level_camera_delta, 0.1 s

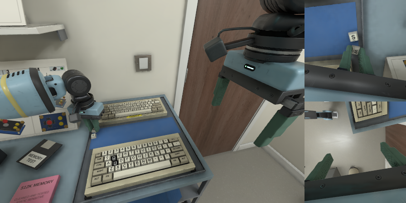R 175 170 190, 0 100 -1, -22 0 97, 110. L -242 378 350, -1 100 0, -100 -1 9, 17. Camera 401, 0 57 82, 100 0 0

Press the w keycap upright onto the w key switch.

R500500500 L501490500500500500493
